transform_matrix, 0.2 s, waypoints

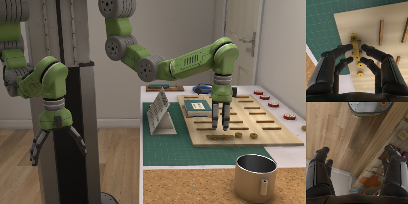R 405 -140 30, 0 0 -100, 0 100 0, 126, tips 18 -74 147, 18 74 147, -18 74 147, -18 -74 147. L 509 390 64, 0 0 -100, -81 58 0, 18, tips 18 17 146, 18 -17 147, -18 -16 147, -18 17 146. Base. Camera 1339 -315 490, -84 45 -31, 47 88 0
right matrix: -1.000 0.001 0.000 0.405 0.001 1.000 0.000 -0.140 0.000 0.000 -1.000 0.030; gripper: 0.126; thumb: 0.018 -0.074 0.147; index: 0.018 0.074 0.147; middle: -0.018 0.074 0.147; ring: -0.018 -0.074 0.147
left matrix: -0.581 -0.814 -0.003 0.509 -0.814 0.581 0.004 0.390 -0.001 0.005 -1.000 0.064; gripper: 0.018; thumb: 0.018 0.017 0.146; index: 0.018 -0.017 0.147; middle: -0.018 -0.016 0.147; ring: -0.018 0.017 0.146
base: 0.000 0.000 0.000

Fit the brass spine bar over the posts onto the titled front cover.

right matrix: -1.000 0.001 0.001 0.404 0.001 1.000 0.001 -0.140 -0.001 0.001 -1.000 0.030
left matrix: -0.462 -0.887 0.004 0.515 -0.887 0.462 0.002 0.387 -0.003 -0.003 -1.000 0.056; index: 0.018 -0.018 0.146; middle: -0.018 -0.017 0.147
